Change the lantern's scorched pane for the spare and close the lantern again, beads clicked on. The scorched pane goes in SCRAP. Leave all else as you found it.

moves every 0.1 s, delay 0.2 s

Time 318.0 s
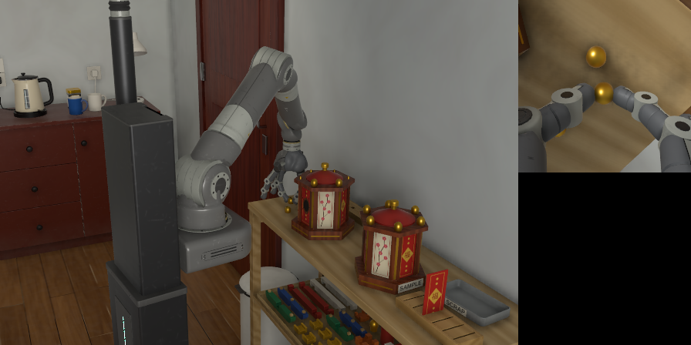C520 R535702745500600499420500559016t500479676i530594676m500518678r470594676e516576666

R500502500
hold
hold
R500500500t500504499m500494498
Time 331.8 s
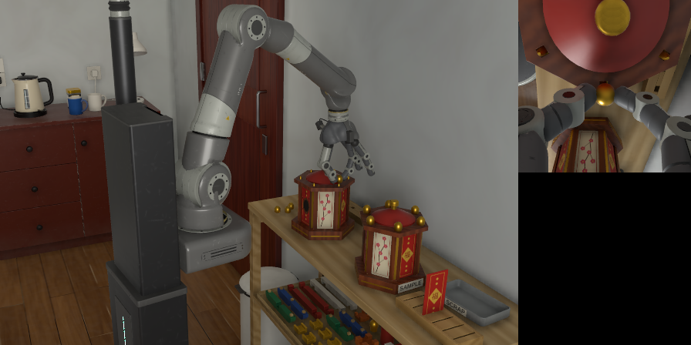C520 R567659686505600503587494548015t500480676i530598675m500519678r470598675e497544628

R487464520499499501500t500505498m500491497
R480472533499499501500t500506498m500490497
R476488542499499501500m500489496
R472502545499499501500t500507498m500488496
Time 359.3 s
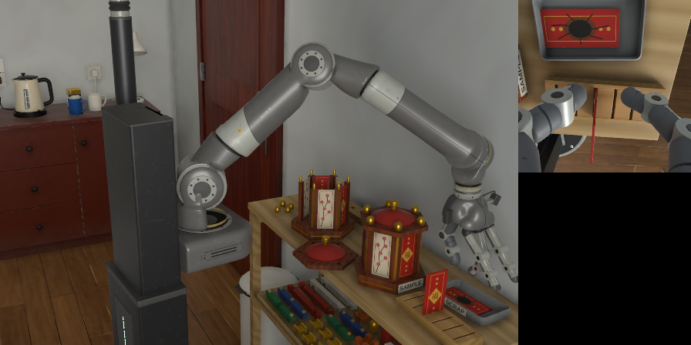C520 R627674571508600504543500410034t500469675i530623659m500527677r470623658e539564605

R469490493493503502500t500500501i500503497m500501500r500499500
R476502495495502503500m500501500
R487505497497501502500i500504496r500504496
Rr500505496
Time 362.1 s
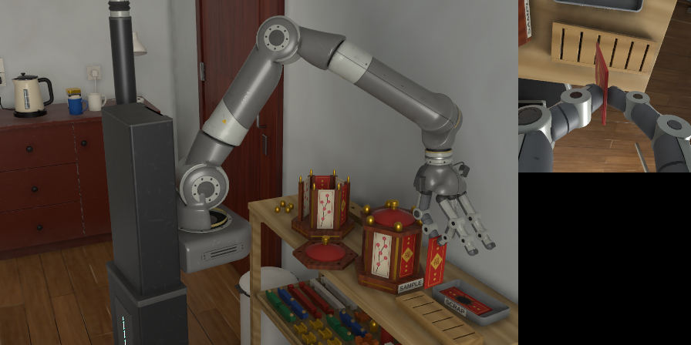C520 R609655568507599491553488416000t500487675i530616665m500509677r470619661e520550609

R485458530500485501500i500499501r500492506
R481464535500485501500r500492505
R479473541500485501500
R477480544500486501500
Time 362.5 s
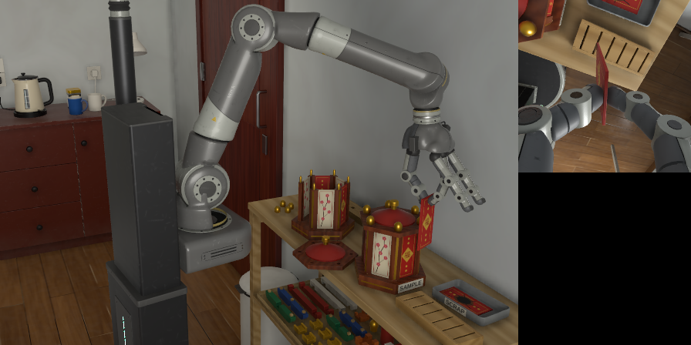C520 R603633580509599492572488432000t500488675i530609670m500509677r470610669e505543608

R476488547500486501500i500499500r500496502
R476493548500486501500r500495503
R475496549500485501500i500498501r500495503
R475498548501485501500i500494503r500496502
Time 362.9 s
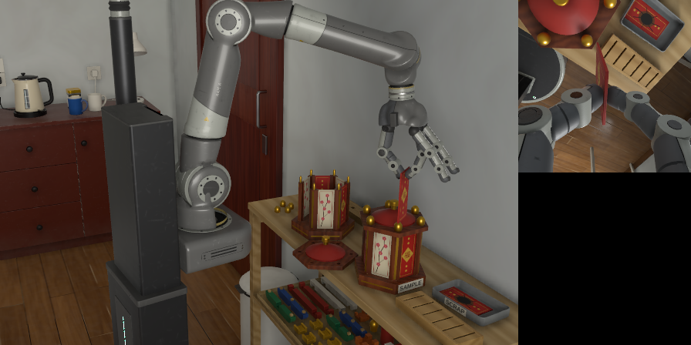C520 R593625600511599494585488450000t500488675i530607670m500509677r470603672e490538606

R475498548501486501500
R475498548500486501500
R474498548500485501500i500495503r500498500
R475498548501485500500i500495503
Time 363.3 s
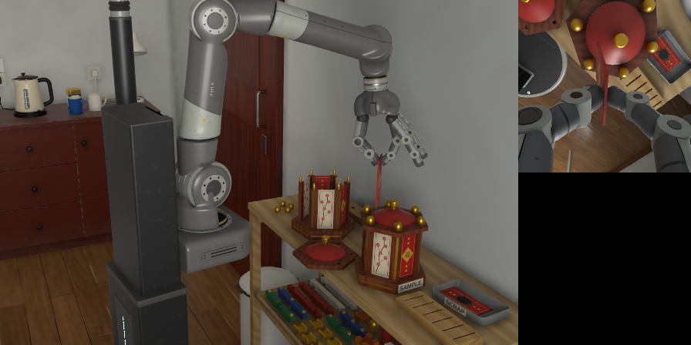C520 R582624621511599496595488470000t500488675i530602673m500509677r470598675e480537603

R475498548501486500500r500497501
R475498548500486501500
R475498548500486501500
R475499547501486500500
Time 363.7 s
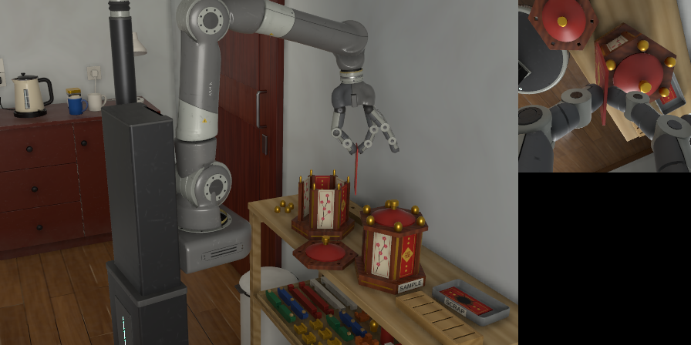C520 R572623640512599498599488489000t500488675i530598676m500509677r470596675e475536602

R475499547501485500500
R475499548501485501500
R476501549501486501500
R476504548500486500500
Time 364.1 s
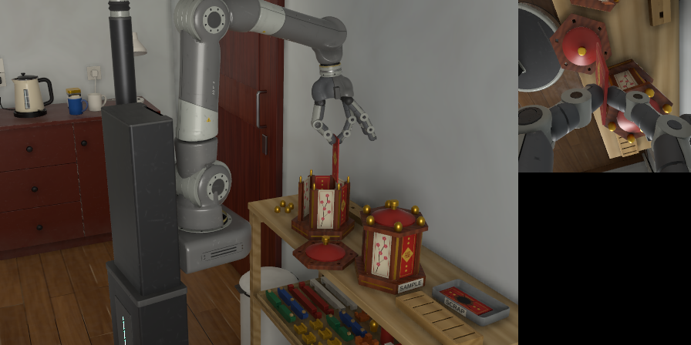C520 R561622662512599501599488512000t500488675i530597676m500509677r470595676e474536603

R475509546500485500500
R477513544501485500500
R482522535501487501500
R488527522501490501500
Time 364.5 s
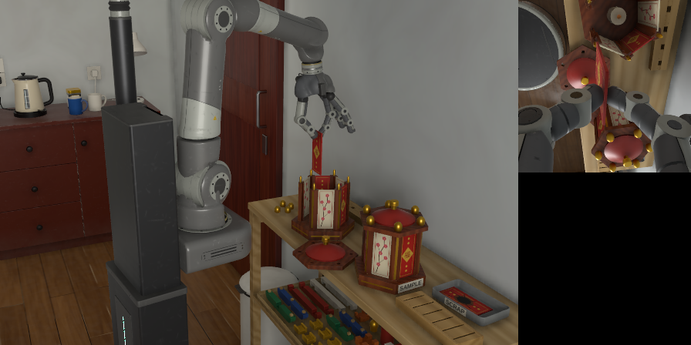C520 R550624683511599503593489534000t500488675i530597676m500509677r470595676e477537609

R494518511501494500500
R499505502
hold
hold
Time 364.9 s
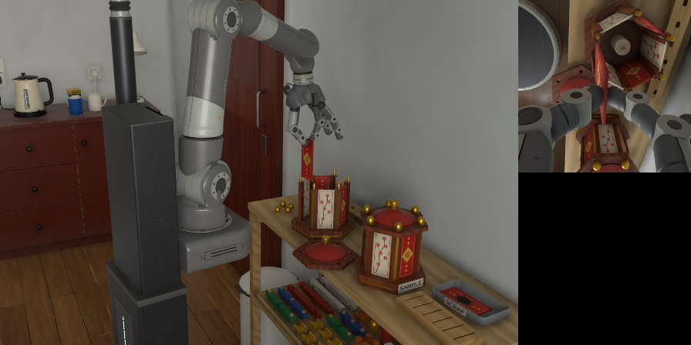C520 R544633695510599505587489548000t500488675i530597676m500509677r470595676e480538615

hold
hold
R502504498501500501500
R505509497502500502500
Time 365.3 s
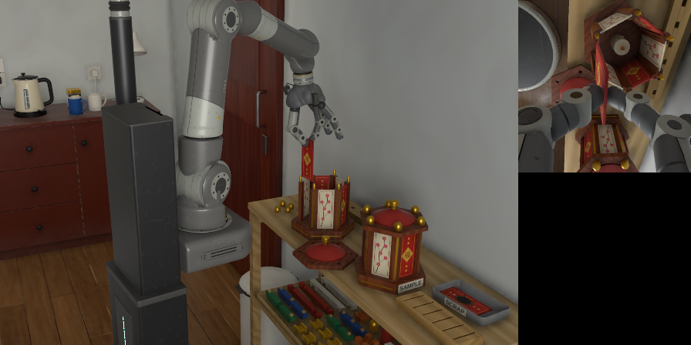C520 R544633694510599505587489548000t500488675i530597676m500509677r470595676e480538614

R504514498
R501515499
R499513500
R500510500
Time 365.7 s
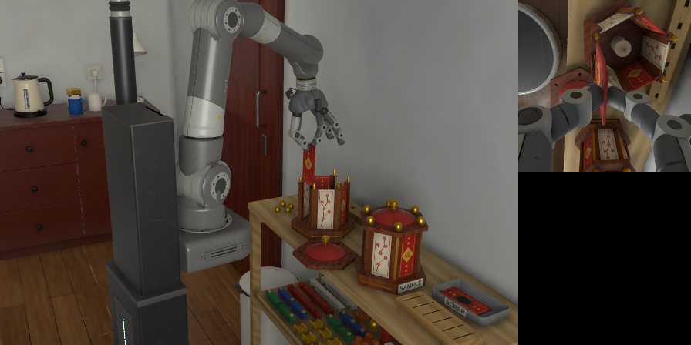C520 R545638694508599507587490548000t500488675i530597676m500509677r470595676e481538615

R501508500
R500508500
R499505500
hold
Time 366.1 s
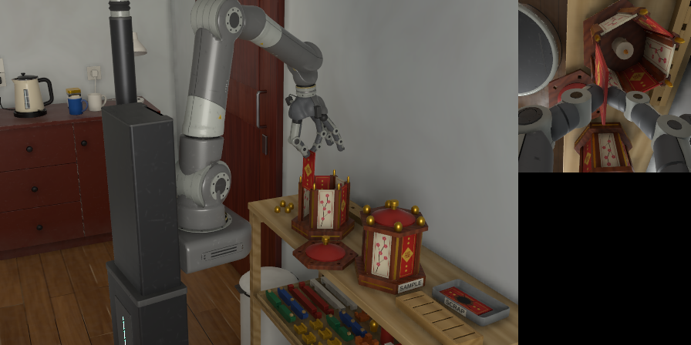C520 R545642694508599507587489548000t500488675i530597676m500509677r470595676e482538616

R500500499
hold
hold
hold
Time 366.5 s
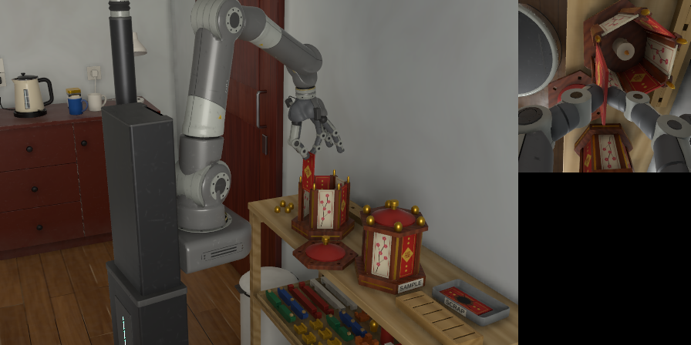C520 R545643693508599507587489548000t500488675i530597676m500509677r470595676e482538617

R500508500
R500518500
R500527500502500498500
R499532500503500495500
R498534499504501492500
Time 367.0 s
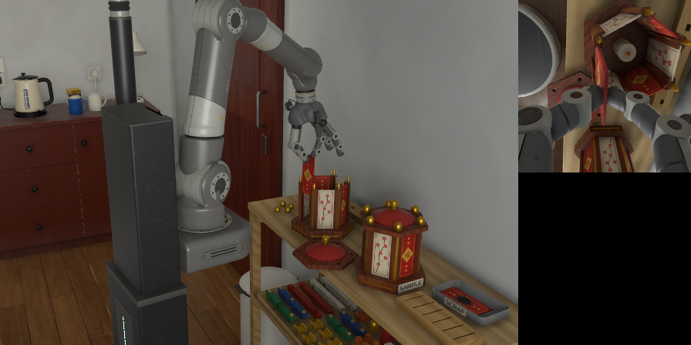C520 R545647694508599507587489548000t500488675i530597676m500509677r470595676e483539618

R498535499505501490500
R498533499505500491500
R499529499504500494500
R499523499503500497500
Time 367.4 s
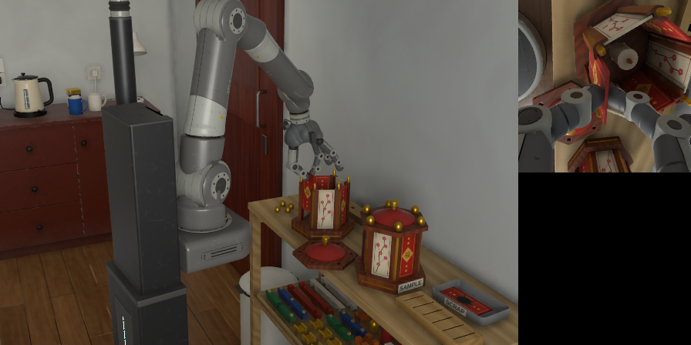C520 R545660694517598511586480546000t500488675i530597676m500510678r470595676e484539619

R500516499
R500509500
R501507499
hold
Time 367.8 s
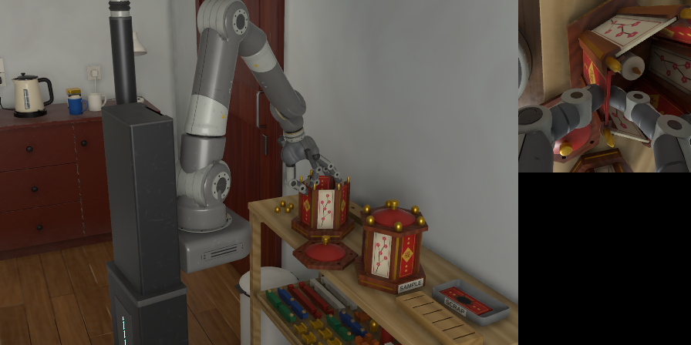C520 R544673693524596516584471545000t500488675i530597676m500510678r470595676e485540623

R500502500
hold
hold
Rt500504498i500500499m500492496
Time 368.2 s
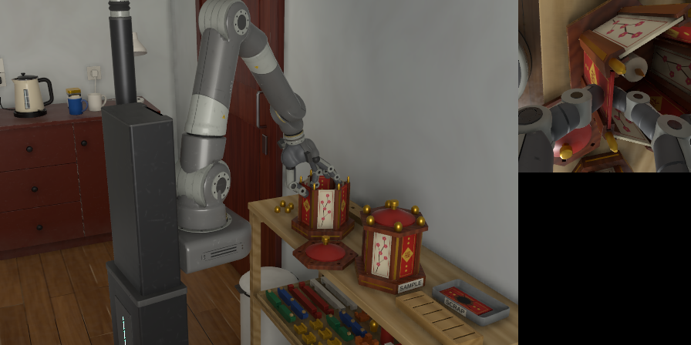C520 R544674693524596516584471545000t500488675i530597676m500510678r470595676e486540624

R500500500t500501499i500500499m500497499
Rt500499500i500501500m500501500
R501501500t500498500i500501500m500502500
Rt500497500m500503500
R500498500t500495500m500504500
